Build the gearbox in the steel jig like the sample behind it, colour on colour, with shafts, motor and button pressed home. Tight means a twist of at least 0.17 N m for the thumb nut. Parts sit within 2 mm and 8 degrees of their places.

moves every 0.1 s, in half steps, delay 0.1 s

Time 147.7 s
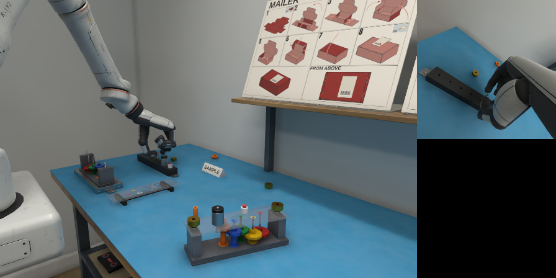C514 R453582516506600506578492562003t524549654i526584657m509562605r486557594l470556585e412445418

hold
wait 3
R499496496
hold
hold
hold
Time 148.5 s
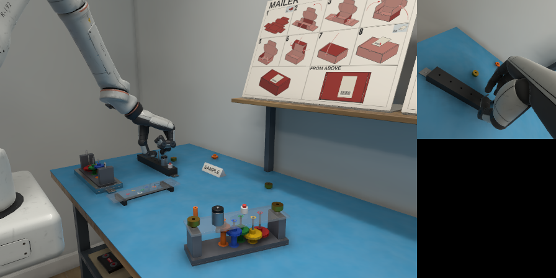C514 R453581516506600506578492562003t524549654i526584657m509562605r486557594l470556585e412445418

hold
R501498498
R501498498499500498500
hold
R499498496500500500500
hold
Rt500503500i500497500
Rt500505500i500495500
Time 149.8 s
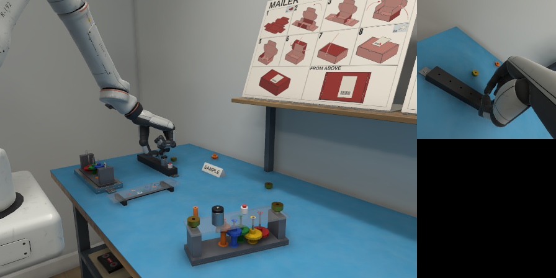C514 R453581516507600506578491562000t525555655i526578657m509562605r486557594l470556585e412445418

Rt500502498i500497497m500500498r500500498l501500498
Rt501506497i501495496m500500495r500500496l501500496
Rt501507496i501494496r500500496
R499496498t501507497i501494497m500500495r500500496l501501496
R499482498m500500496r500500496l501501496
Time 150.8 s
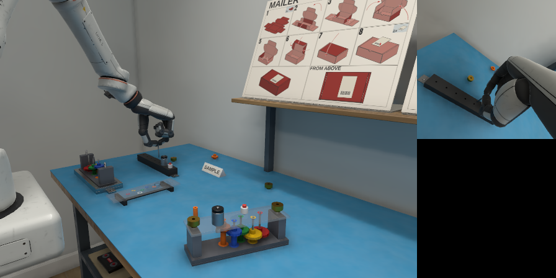C514 R453570516507600506578491562000t525556654i526576656m509562594r486558584l470558576e410440411

R426464438500508500500
R422478433498508501500m500502498r499502498l500501498
R419488430498510501500
R417492430499510502500
R415496429499510502500
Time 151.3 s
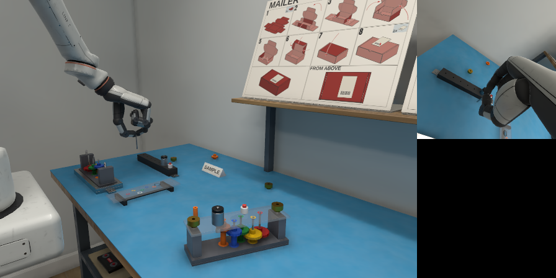C514 R435560501508599507582490556000t524556654i526576656m509564590r485560580l469559572e402432396

R418500432497508503500
R417506430497508503500
R425518436497508503500
R450548458498506501500
R478574481
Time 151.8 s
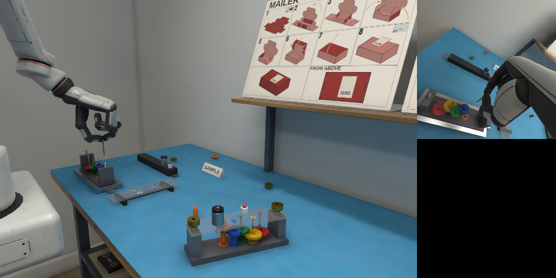C514 R413561483508600506587490549000t524556654i526576656m509564590r485560580l469559572e396428386

R496572493497500503500
R501550496
R501522498
hold
hold
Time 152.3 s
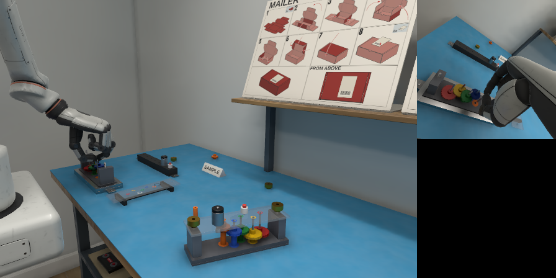C514 R410576481507600505587491548000t524556654i526576656m509564590r485560580l469559572e393432396

hold
R501498498
R503502497
R503512497
R501520498
R499514498
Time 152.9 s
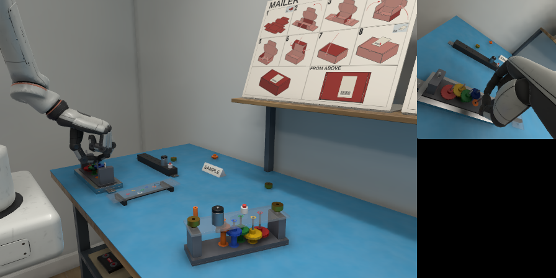C514 R410577480507600505587492548000t524556654i526576656m509564590r485560580l469559572e393432397

hold
hold
hold
Rt502511495i502490495m500500501r500501501l501500501
Rt503517491i503484491
R502504499t503517491r500501500
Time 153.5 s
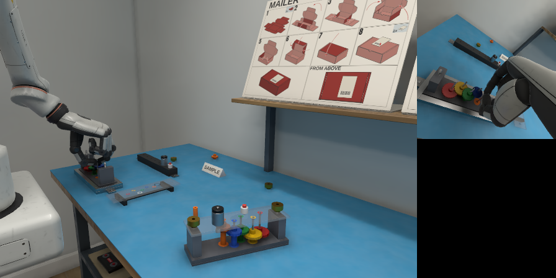C514 R410578480507600505587492548000t525556653i526576656m509564590r486560580l469559572e392433398

R502508499t503518491m500500499
R502512499i501484490l500500499
R502514499r500500499
R501516498
R501514498
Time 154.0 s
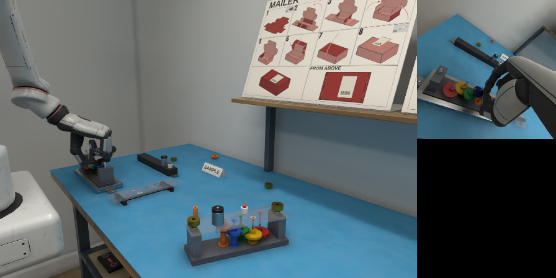C514 R410580480507600505587492548000t524557653i529575656m509564589r486561580l469559572e392433400

R501512498
R501510498500500500500
R501506498
R501502498t505517492i501483490
R501500498
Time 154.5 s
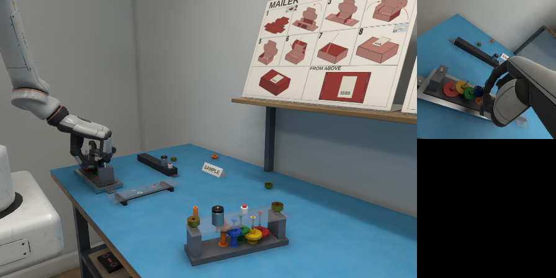C514 R410580481507600505587492548000t523557653i529575656m509564589r486561580l469559572e392434400

hold
hold
hold
R504500499t504509496i502491496
Rt499500500i500499500
R502498499t500499500i500501500
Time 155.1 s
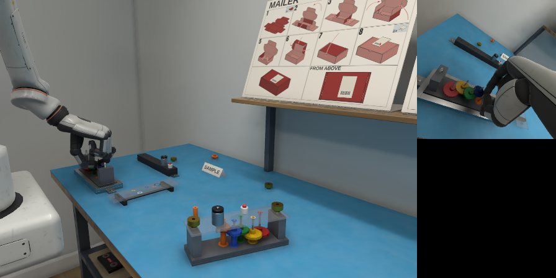C514 R410580480507600505587492548000t523557653i526576657m509564589r486561580l469559572e392433400

R499494498t500498500i500502500
R501480498t501498500i500502500
R501462498t500498499i499502499
R503436497t501492500i499509499m500499506r500499502l501498504
R510422493500502500500t501492501i499509500m500499508r500497509
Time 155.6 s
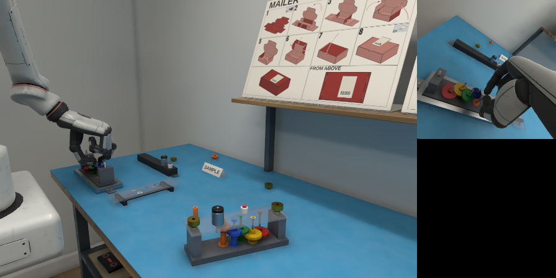C514 R410576480507600505587491548000t523554653i526579657m509564589r486561580l469559572e393432396

R537442470498510499500r500499507l501497508
R568476447496516499500t501498501m500500508r500499503l500499505
R584498436494518500500m500499508r500500503l500499503
R587504435493518498500m500498505l501500502
R585506436495518497500m499500503r500500503l501500502
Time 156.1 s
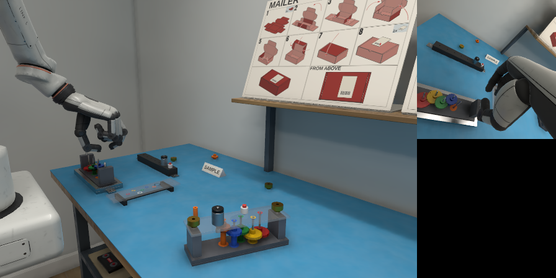C514 R423565471507600502592493540008t524546655i525588657m509562602r486558587l469556580e398427382

R585508434495520497500r500500503l501500502
R585510434493520496500r500500503l500500503
R584510436493518496500m500500501
R585512436493518498500r500499502
R585514434493518498500l501500501
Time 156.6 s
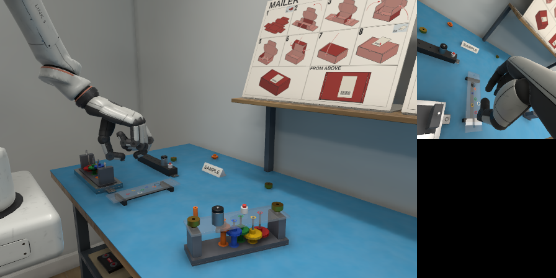C514 R445567454508600496597494524008t524546655i525588657m509562605r486558592l469556584e402426377

R585516434493520496500
R584516436494520495500
R585518436495520497500
R585520434493518498500
R584524436493518498500
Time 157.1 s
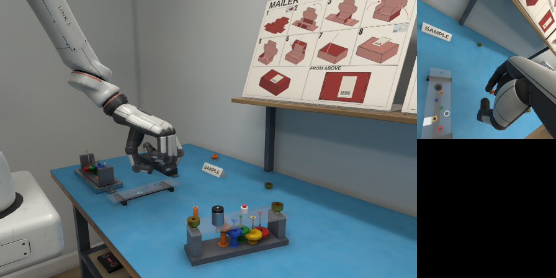C514 R468571437506599490600495507008t524546655i525588657m509561605r486557594l470556585e406427378

R582526439493518496500
R577532442493518496500
R566538448495516497500
R542542467497512497500
R518538484497508497500
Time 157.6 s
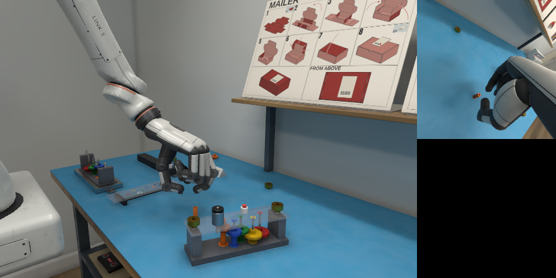C514 R488579421503599484600496492007t524546655i525588657m509561605r486557594l470556585e418430385

R505522496
hold
hold
hold
R499514502
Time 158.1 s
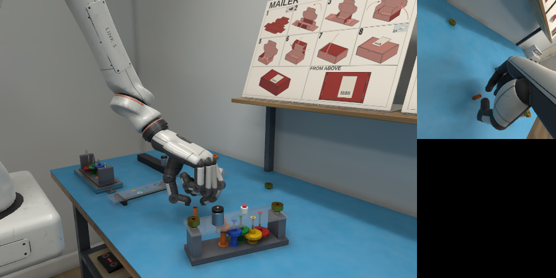C514 R491584419504598482599494489007t524546655i525588657m509561605r486557594l470556585e422432390

R500530506
R502534506
R501526504
R500512500
hold
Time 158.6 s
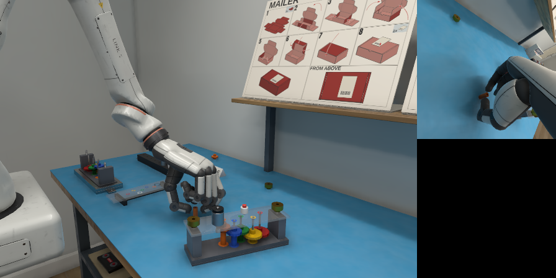C514 R491591421504598482599494489007t524546655i525588657m509561605r486557594l470556585e426436396

R499498498
hold
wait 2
Rt500505500i500495500
hold
Ri500494500
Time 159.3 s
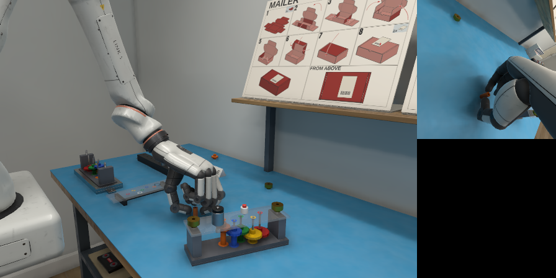C514 R491591421504598482599494489004t524548655i525586657m509561605r486557594l470556585e427436396

Rt500503500i501494500
Ri501494500
Rt500499500i500499499
Rt500501499i500498498m500500499r500500499l500500499
Rt501504497i501496497m500500496r500500496l500500496
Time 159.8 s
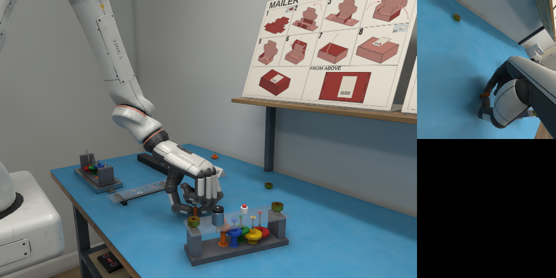C514 R491591421504598482599494489000t524550655i526581657m509561605r486557594l470556585e427436396

Rt501505497i501495497m500500495l501500496
Rm500500495r500500496l501501496
R498490499t501505498i501495498m500500495r500500496l501501496
R496474501m500500496r500500496
R482458511500496500500m500500496r500501496l500501497
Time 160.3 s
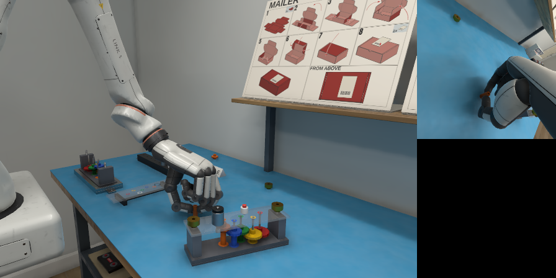C514 R491590421504598482599494489000t524552654i526579656m509562598r486557587l470557579e426436396

R458448527500494500500m500500496r500501496l500501497
R436448544500494500500i500495498m500500496r499501496l500501497
R424456553500492500500m500500496r499501496l500501497
R419464557499492502500
R415468558499492502500m500502498r500502498l500501498
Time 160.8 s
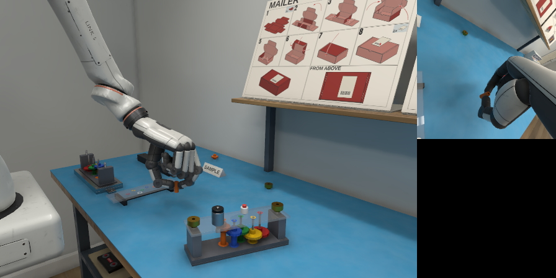C514 R477577431506598482600492495000t524552654i526579656m509562591r486558581l469558574e414430388

R413472560501492504500
R415476560501490504500
R413476560499490504500m500501499r499502499
R411478561499492504500
R413480560499492504500
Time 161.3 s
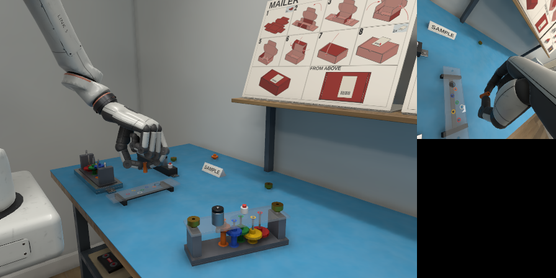C514 R453570447508598483600492503000t524552654i526579656m509564589r486561579l469559572e405429387

R415484560501492504500
R411484561501492504500
R411484561499492504500
R413486560499490504500
R413488560501492502500
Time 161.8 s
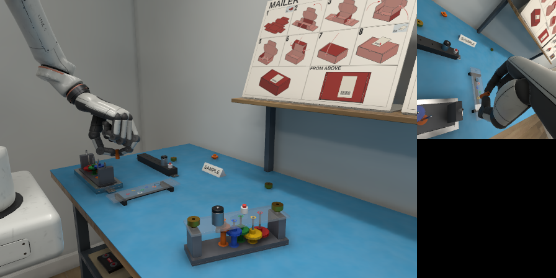C514 R430565464508598483599493510000t524552654i526579656m509564589r485561579l469559572e399430393

R415492560501492502500
R417498559501492504500
R438512543501494504500
R470528519
R493530504501498502500
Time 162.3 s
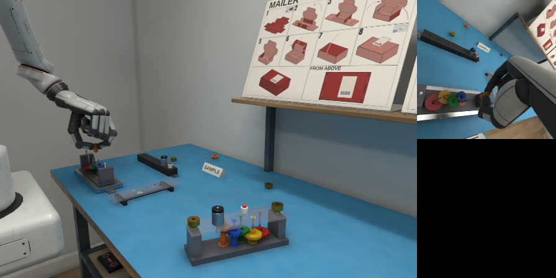C514 R410566478510598483598493516000t524552654i526579656m509564589r485561579l469559572e391435402

hold
R502502499
hold
hold
hold
R502508501501498498500
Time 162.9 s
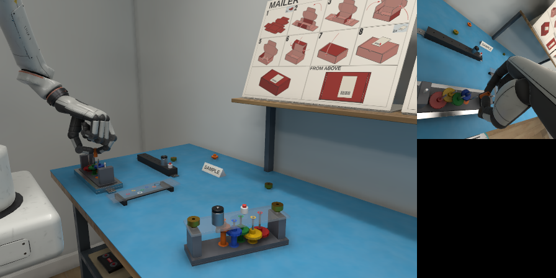C514 R410569478509598483598494517000t524552654i526579656m509564589r485561579l469559572e390436405

R503516503503498495500
R502516501501498496500
R500510500
R499508498
R501506498
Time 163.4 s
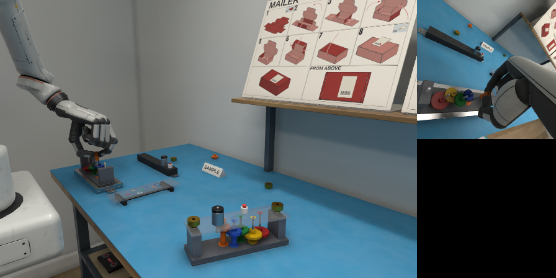C514 R411572479512598484598491518000t524552654i526579656m509564589r485561579l469559572e389438407

R501504498
hold
hold
hold
R500514500
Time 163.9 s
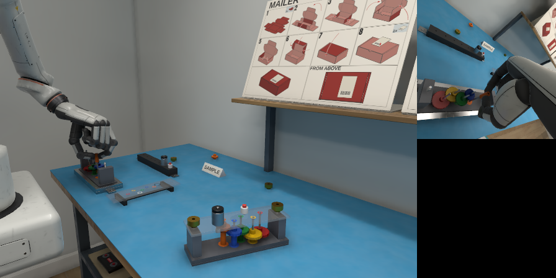C514 R411573479512598484598491518000t524552654i526579656m509564589r485561579l469559572e389438408

R500530500
R500544500
R500546500
R500542500
R500532500
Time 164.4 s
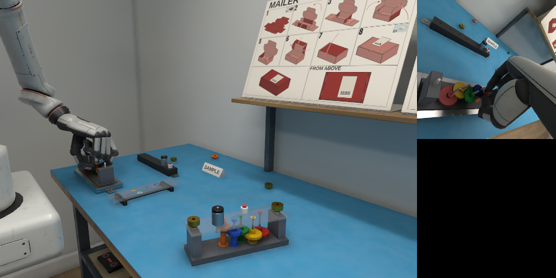C514 R410583479512598484598491518000t524552654i526579656m509564589r485561579l469559572e388442414

R499518498
hold
hold
hold
Rt501504499i501496499
R501494498t500501500i500499500
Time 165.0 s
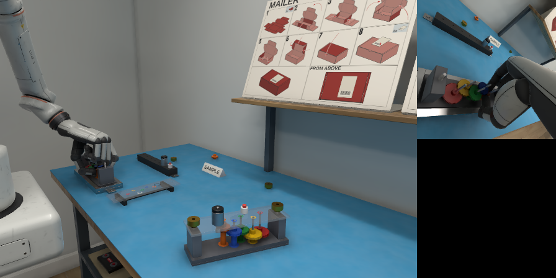C514 R410586479512598484598491518000t524552654i526579656m509564589r485561579l469559572e387444416

R501478498t500499500i500501500
R501460498
R499434498t500498499i500502499
R502414499t500498500i500502500
R507402504t500494500i499507500m500499503r500499502l500499502
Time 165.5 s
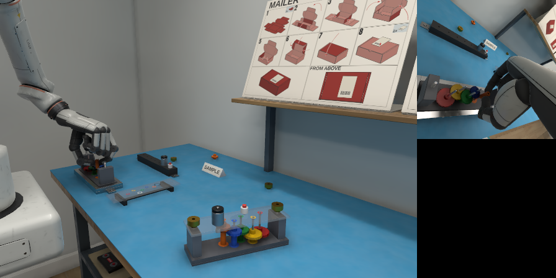C514 R410576479512598484598491518002t524549654i526582656m509564589r485561579l469559572e388440411

R517410510500500500500t500489501i499512500m500499508
R546444528502502501500i499511500m500499508r500497508l501497507
R576482547502504501500m500500509r500498505l501499504
R592504559502504501500i499502500m500499508r501496506l501498507
R590508559504502501500m500499507r501498505l501499506
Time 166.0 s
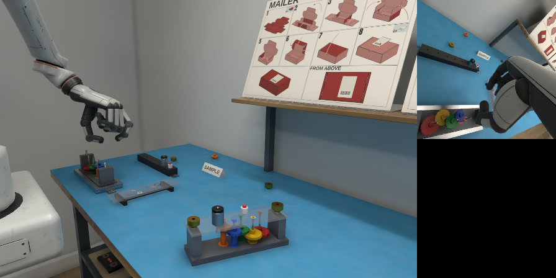C514 R422561487510598486598493517019t524538655i525595657m509563600r486558586l469557578e394435404

R590508559506502500500
R589510557506502500500r500500503
R589512557506502500500r499501502
R589514557508502500500r499501502l500500501
R589514557508502500500
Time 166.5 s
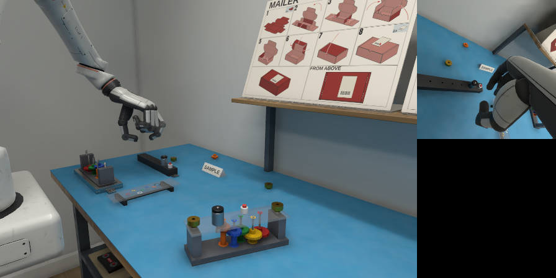C514 R445564504507599489599494514019t524538655i524595657m509562605r486556592l470556584e402442415

R588514558506502500500
R588516558506502500500
R588518558508502500500
R587520556508504500500l501500500
R587520556
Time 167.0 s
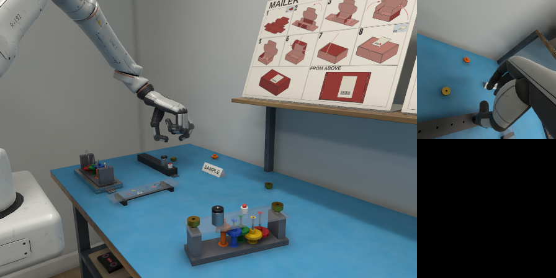C514 R469569520505600493599496511019t524538655i524595657m509562605r486557593l469556585e413453426

R585522557506502498500
R585524557508502500500
R585528555508502500500
R584532553508502500500
R580538552508502500500
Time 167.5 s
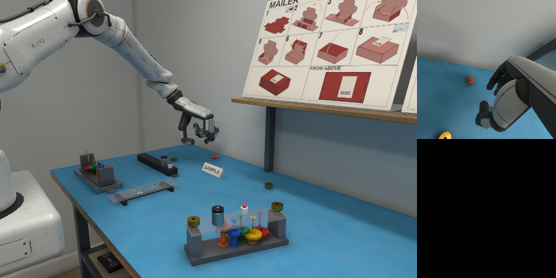C514 R491576536503600496600497509019t524538655i524595657m509562605r486557593l470556585e425471438

R567544545508502500500
R546542528
R523536514506502498500
R508520506
hold
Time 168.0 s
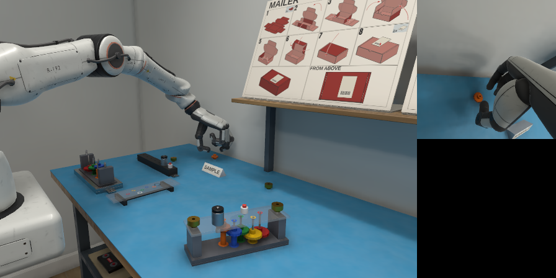C514 R504587545503600500600497507019t524538655i524595657m509562605r486557593l470556585e433495444

hold
hold
R499514502
R498528507
R498534507
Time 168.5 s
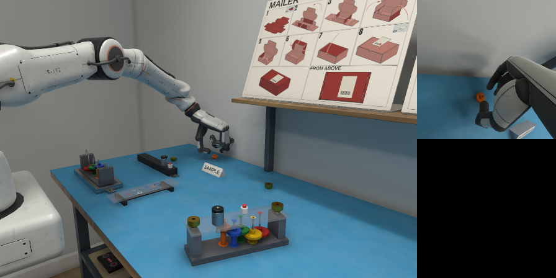C514 R504589545503600501600497507019t524538655i524595657m509562605r486557593l470556585e433496444

R499524502
R499512498
R499502498
hold
hold
Rt500505500i501495500
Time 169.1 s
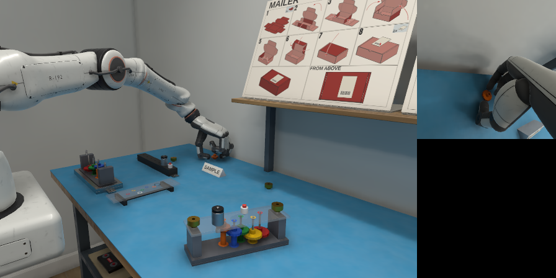C514 R504594547503600501600497507019t524538654i524595657m509562605r486557593l470556585e433503445

hold
Ri500495500
Rt500502500i500495500
Ri500495500
Rt500499500i500498500
